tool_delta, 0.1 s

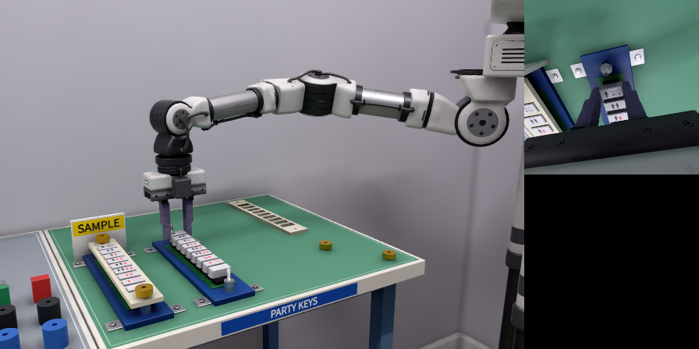R -169 323 922, 0 100 -1, 86 0 51, 32. Base. Camera 1186, 0 22 98, 100 1 0

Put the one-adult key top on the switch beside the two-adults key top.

R500500503500500500492 B500500500
